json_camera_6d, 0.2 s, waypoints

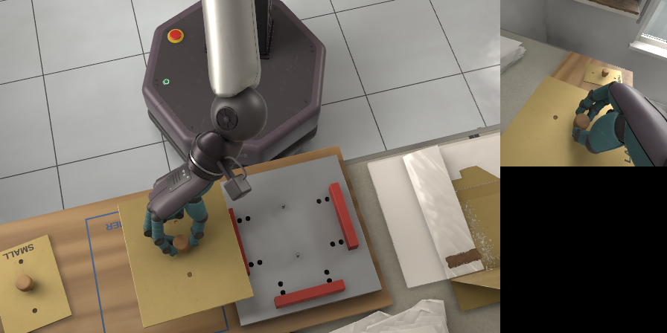R -101 115 993, 10 73 67, -97 22 -10, 17, tips 16 35 124, 24 67 125, 3 66 123, -10 40 66, -22 39 60. Camera 1094, 0 -39 -92
{"arm": {"position": [-0.101, 0.115, 0.993], "rotation": [0.224, 0.643, -0.733, -0.970, 0.223, -0.100], "gripper": 0.017, "thumb": [0.016, 0.035, 0.124], "index": [0.024, 0.067, 0.125], "middle": [0.003, 0.066, 0.123], "ring": [-0.010, 0.040, 0.066], "little": [-0.022, 0.039, 0.060]}}

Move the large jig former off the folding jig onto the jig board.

{"arm": {"position": [-0.150, 0.138, 1.011], "rotation": [0.224, 0.640, -0.735, -0.970, 0.222, -0.102], "gripper": 0.002, "thumb": [0.017, 0.050, 0.119], "index": [0.023, 0.059, 0.123], "middle": [0.004, 0.059, 0.120], "ring": [-0.010, 0.040, 0.066], "little": [-0.021, 0.039, 0.059]}}
